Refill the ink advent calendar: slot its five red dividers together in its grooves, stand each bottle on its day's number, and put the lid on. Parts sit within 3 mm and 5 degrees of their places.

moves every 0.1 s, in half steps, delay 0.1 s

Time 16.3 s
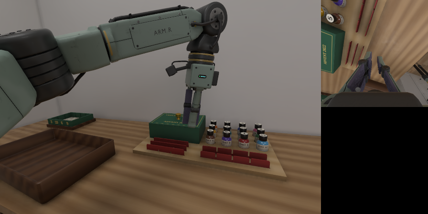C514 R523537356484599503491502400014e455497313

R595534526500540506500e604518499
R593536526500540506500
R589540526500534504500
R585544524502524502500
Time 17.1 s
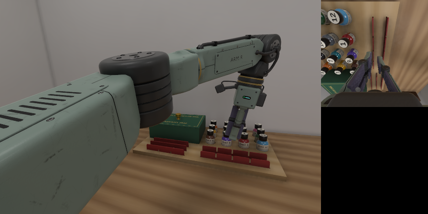C514 R553552364481598508459499409014e491507308

R502512504
hold
R500504500
hold
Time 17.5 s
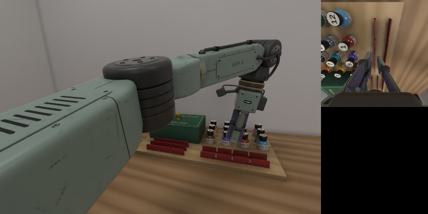C514 R553554364481598509459500409014e491508309

hold
hold
R498520500
R496538502
R496548502e486516509
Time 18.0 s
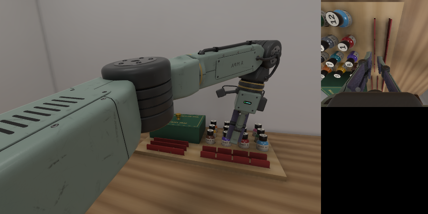C514 R553557364481598509459500409014e490510310

R498540500
R498526500
R500516500
hold
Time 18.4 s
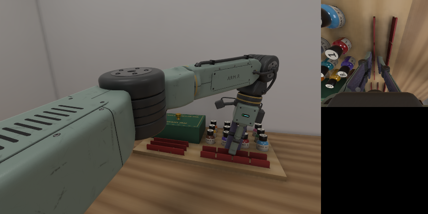C514 R552564364481598509459500409014e488512311

hold
R500500500500500500486
hold
hold
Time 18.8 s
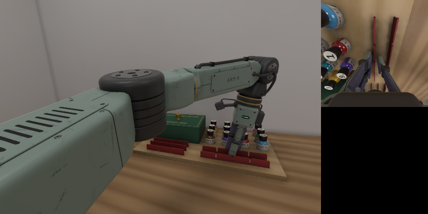C514 R553564364481598509459500409010e488512311

hold
hold
hold
hold
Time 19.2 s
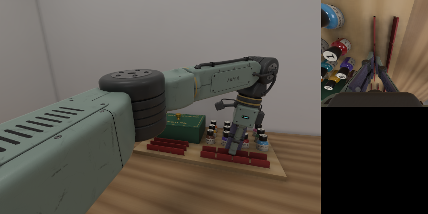C514 R553564364481598509459500409002e488512311

hold
R500480500
R498456500
R492426502
R482408507
